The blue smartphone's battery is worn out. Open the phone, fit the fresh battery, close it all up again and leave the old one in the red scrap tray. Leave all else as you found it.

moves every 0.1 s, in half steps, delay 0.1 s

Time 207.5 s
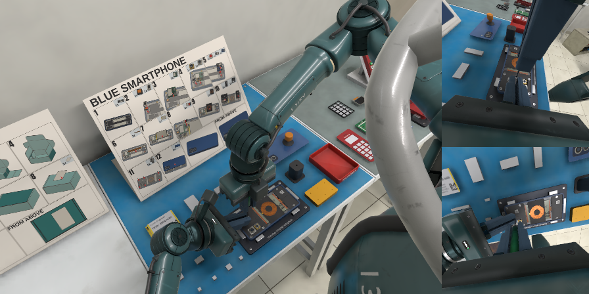C548 R507662344500600500581500559012e562580388 L506675344569553549558500419003e466645242

hold
hold
hold
hold
hold
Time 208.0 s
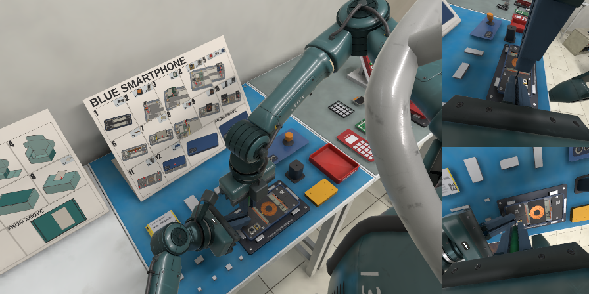C548 R507662344500600500581500559012e562580387 L506675344569553549558500419003e466645242

hold
hold
hold
hold
hold
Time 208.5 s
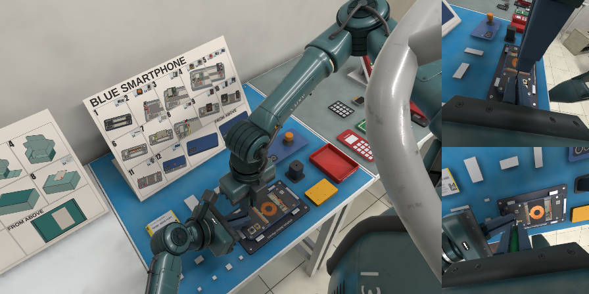C548 R507662344500600500581500559012e562580387 L506675344569553549558500419003e466645242

L500498500501500498508
hold
R500502500 L500500500500500500500
hold
hold
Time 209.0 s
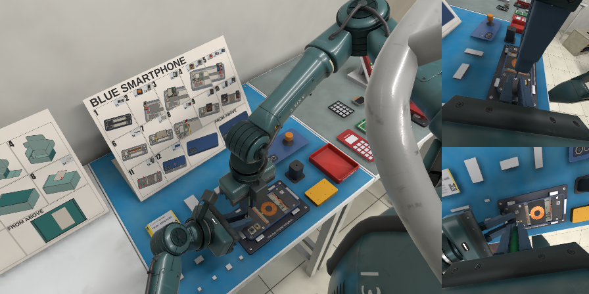C548 R507663344500600500581500559012e562580387 L506675344569553549558500419011e466645242

hold
hold
hold
hold
hold
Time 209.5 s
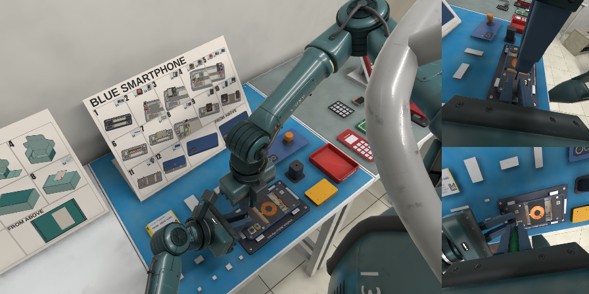C548 R507663344500600500581500559012e562580387 L506675344569553549558500419011e466645242

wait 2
L491498489500500500540
L481498479497500503540
L487498468491500514540
L500498466484500523533
L506500468484500523500
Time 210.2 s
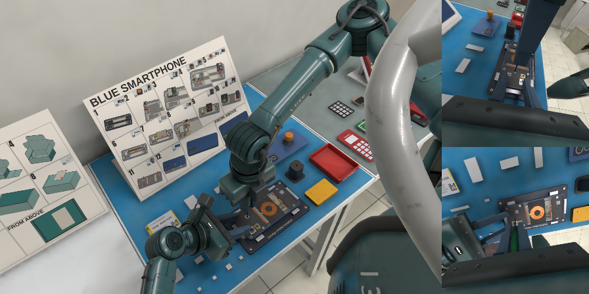C548 R507663344500600500581500559012e562580387 L504675340567557548558500419035e464644239

L506500477487500518500e479480500
R505500497 L503500487492500509500
R512500495
R518502491
R524504486
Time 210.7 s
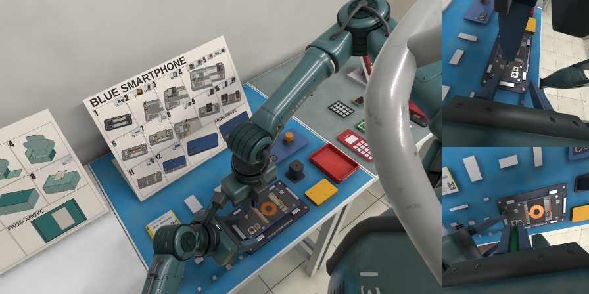C548 R508663344500600500581500558012e563581388 L505675335558570542559500419059e459640238

R527506483
R527506483
R526508485
R523512488
R515514494
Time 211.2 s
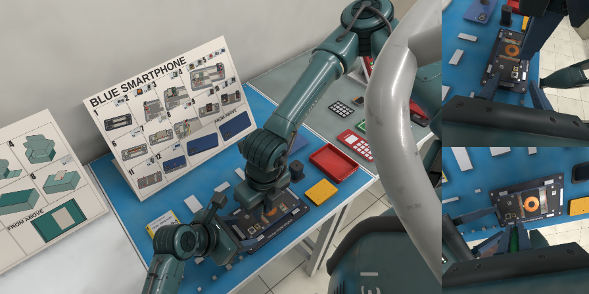C548 R515664340500600500581500559012e565581388 L505674335559569542558500419059e460640238

R504512498
R500506500
R500502500
hold
hold
hold
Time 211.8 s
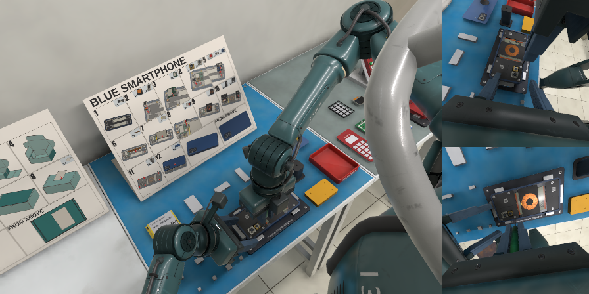C548 R517667339500600500581500559012e565583389 L505675335559569542558500419059e460640238

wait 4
R499502502
R497502503
R497502503
R497502503
hold
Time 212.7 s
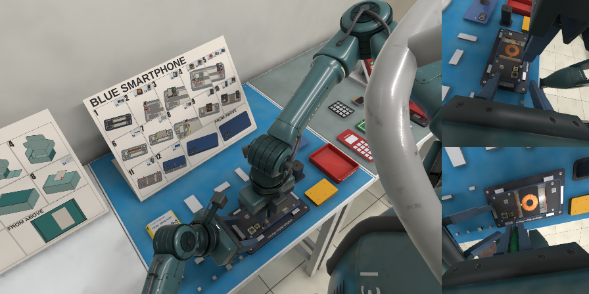C548 R516667340500600500581500559012e565583389 L505675335559569542558500419059e460640238

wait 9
R501500498
hold
hold
R500502500
hold
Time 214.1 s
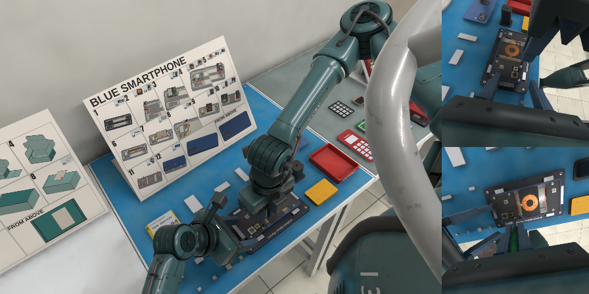C548 R516667340500600500581500559012e565583389 L505675335559569542558500419059e460640238

R498502499
hold
hold
hold
hold
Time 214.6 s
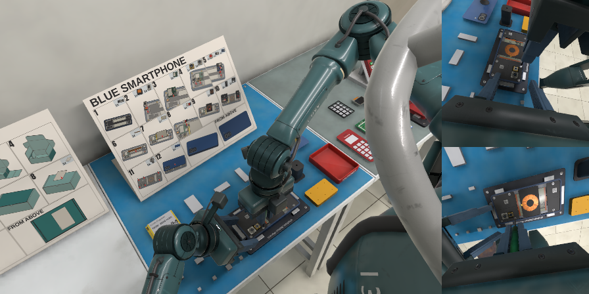C548 R516668340500600500581500559012e565583389 L505675335559569542558500419059e460640238

hold
hold
hold
hold
hold
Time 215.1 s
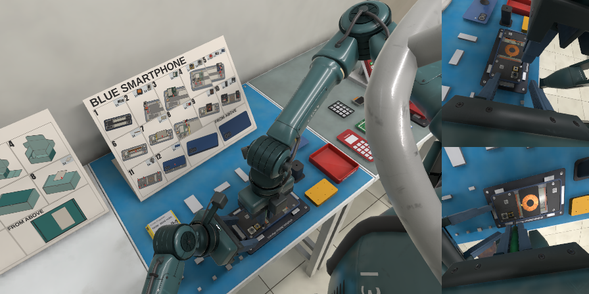C548 R516668340500600500581500559012e565583389 L505675335559569542558500419059e460640238

hold
hold
hold
hold
hold
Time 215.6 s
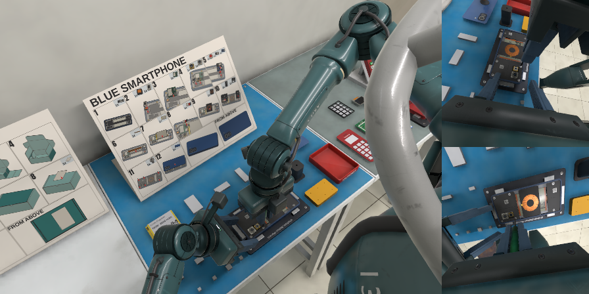C548 R516667340500600500581500559012e565583389 L505675335559569542558500419059e460640238

R500502500
hold
R502502501
hold
hold
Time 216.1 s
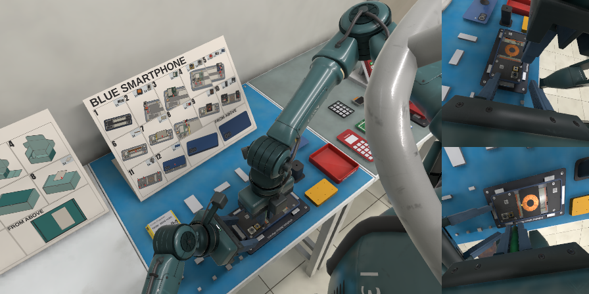C548 R516668340500600500581500559012e565584389 L505675335559569542558500419059e460640238

R499502502
Re496494499
R500502500
hold
hold
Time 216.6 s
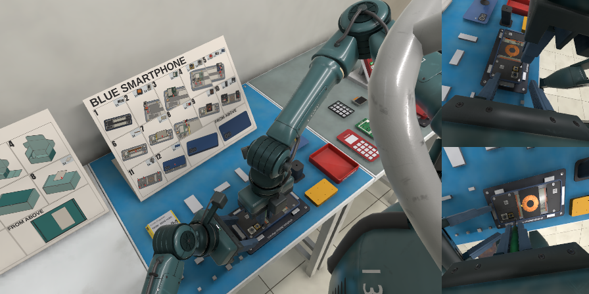C548 R516668340500600500581500559012e564583389 L505675335559569542558500419059e460639238

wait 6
R501500498
hold
hold
R501500498
hold
hold
R501502498
hold
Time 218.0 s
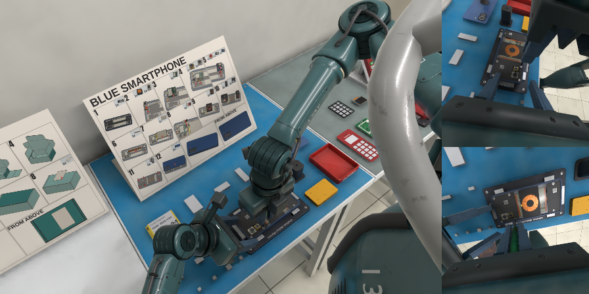C548 R516668340500600500581500559012e564583389 L505675335559569542558500419059e460639238

hold
hold
R500502500
hold
hold
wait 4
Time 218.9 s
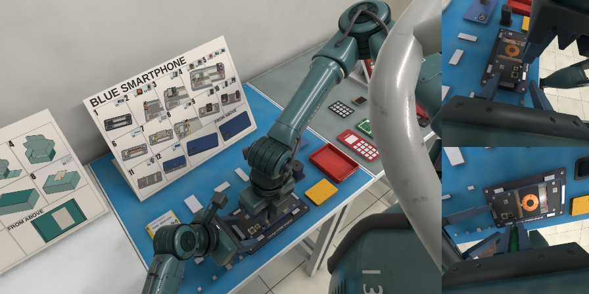C548 R516668340500600500581500559012e564583389 L505675335559569542558500419059e460639238

R500504500500508500500
R500504500500544500500
R500504500500578500500
R499504502500584500500
R499504502500564500500
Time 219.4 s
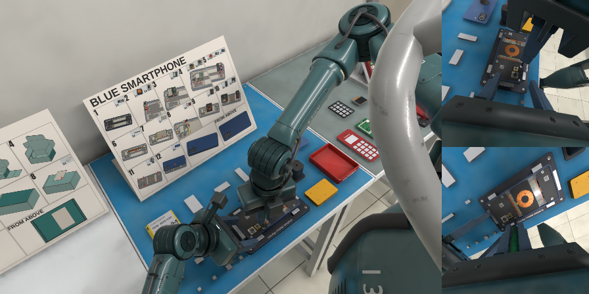C548 R516668339500600500597500526012e565584389 L505675335559569542558500419059e460639238

R499504502500508500500
R502504501500454500500e497492500
R502502501500426500500
R500502503500422500500
R499502502500434500500
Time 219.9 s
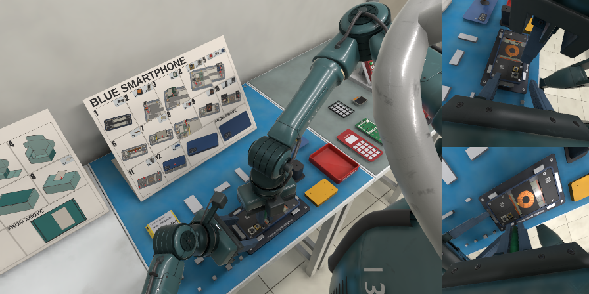C548 R516668339500600500590500544012e565584389 L505674335559569542558500419059e460638238

R499502502500448500500
R499500502500470500500
R499498502
R500494500
R502492501
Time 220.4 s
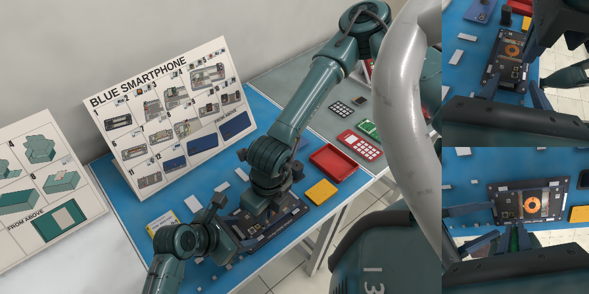C548 R516668340500600500572500569012e565583389 L505675335559569542558500419059e460638238

R505490504502504501500
R506490508502508501500
R510494513500510500500
R514498517500510500500
R516504516500508500500
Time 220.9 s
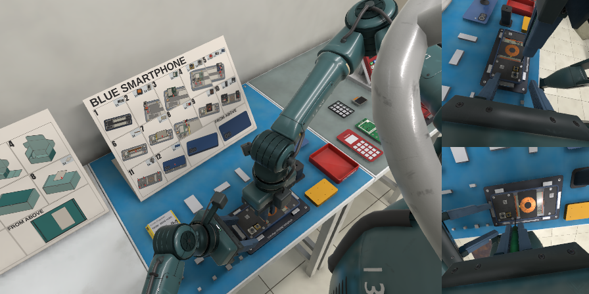C548 R518666342500600500576500565012e568582390 L505674335559569542558500419059e460638238

R511508512500508500500
R506506508501510498500
R502502504500510500500e503496500
R500500500500506500500e500496500
Re500500500
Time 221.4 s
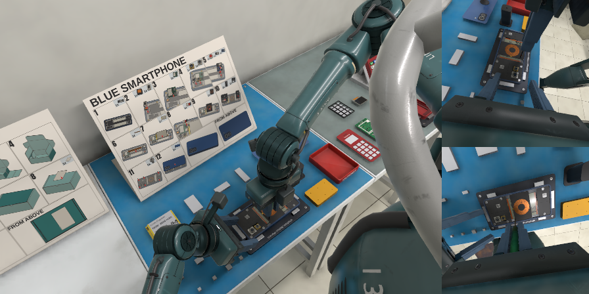C548 R520667344500600500581500559012e571582390 L505675335559569542558500419059e460639238

hold
hold
hold
hold
hold
R510488519
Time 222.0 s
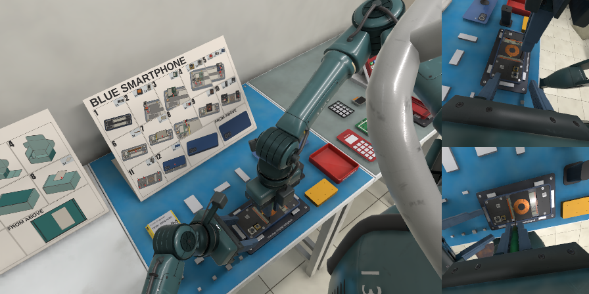C548 R520667344500600500581500558012e571582390 L505674335559569542558500419059e460640238

R523476541
R535472558
R543476567e586482507
R545476574
R548478577
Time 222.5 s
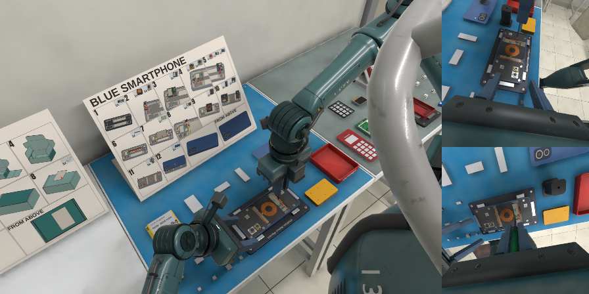C548 R529660359499600500581500558012e591578392 L505674335559569542558500419059e460639238

R548488577
R548498577
R542506569
R535508558
R524508543
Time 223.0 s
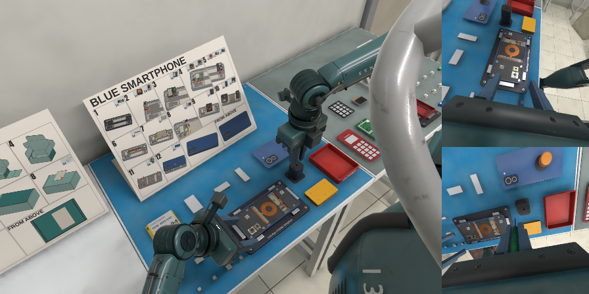C548 R540660376500600500581500558012e608580390 L505675335559569542558500419059e460639238

R515506528
R508502515
R503500505
hold
hold
hold
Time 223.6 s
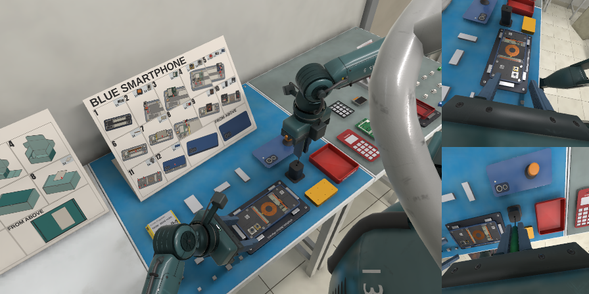C548 R543661381500600500581500558012e614582388 L505675335559569542558500419059e460639238

R497504500
R497506500
R497508500
R500510500
R500510500
R500506500
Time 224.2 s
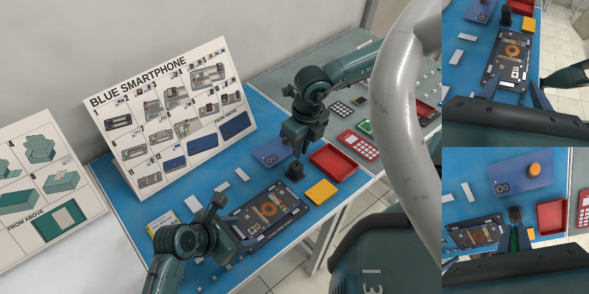C548 R542663381500600500581500558012e613582389 L505675335559569542558500419059e460639238

R500502500
hold
hold
R500500500
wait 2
R500512500
R500526500
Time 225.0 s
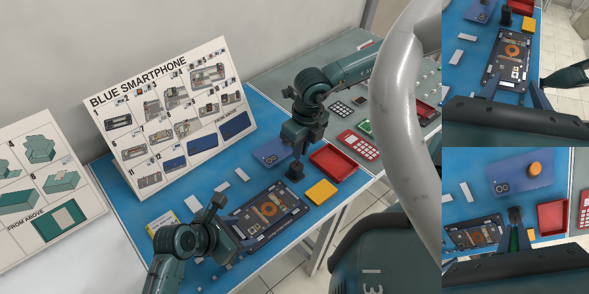C548 R542664381500600500581500558012e612582389 L505675335559569542558500419059e460639238

R500538500
R498542499
R498532499
R498520499500500500520
R500508500
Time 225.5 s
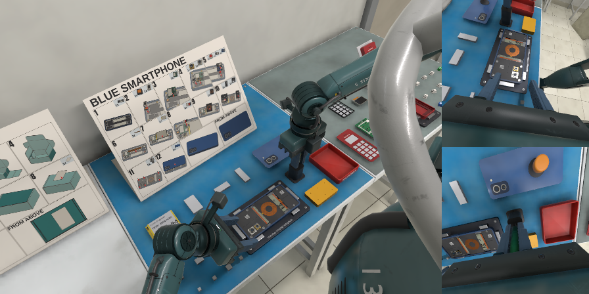C548 R542672381500600500581500558012e609584390 L505675335559569542558500419059e460639238

R500502500
hold
hold
hold
R500498500
R500482500
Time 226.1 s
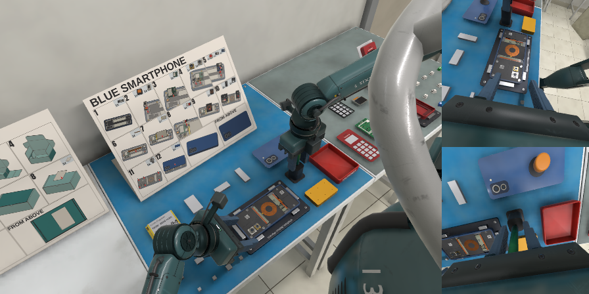C548 R542673381500600500581500558032e609585390 L505675335559569542558500419059e460639238

R499464502
R499438502
R500416500
R502406504
R503412515
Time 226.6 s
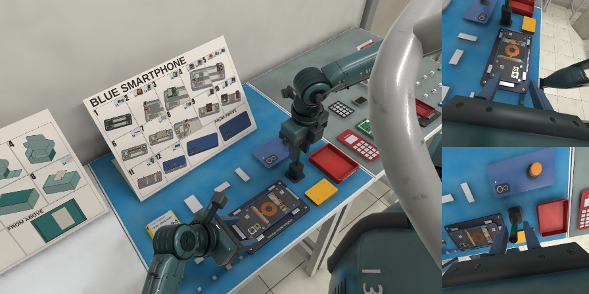C548 R542660381500600500581500558032e613582388 L505675335559569542558500419059e460639238

R503448547
R501484579
R502512598
R497526597
R495552577
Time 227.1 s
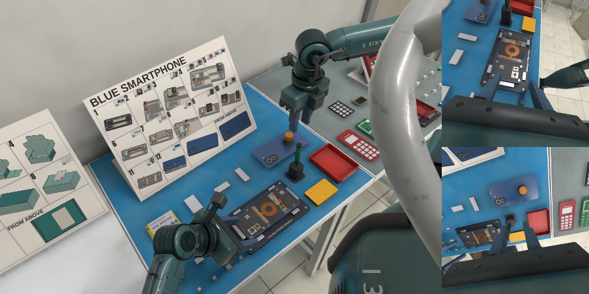C548 R542649396500600500581500558032e616581387 L505675335559569542558500419059e460639238

R496578554
R499586536e468514510
R499580526e472512508
R498554514
R499532507
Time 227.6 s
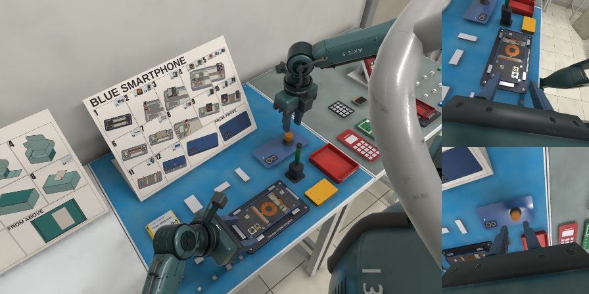C548 R542667410500600500581500558032e608584390 L505675335558569542558500419059e460639238

R499512502
R500504500
hold
hold
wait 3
R499516502
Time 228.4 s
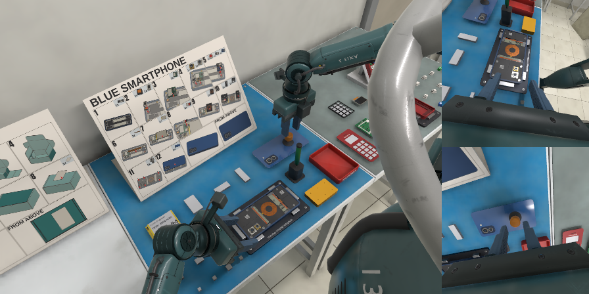C548 R542671411500600500581500558032e607585390 L505675335559569542558500419059e460639238

R497532503
R497544503
R499544502
R500536500
R500524500
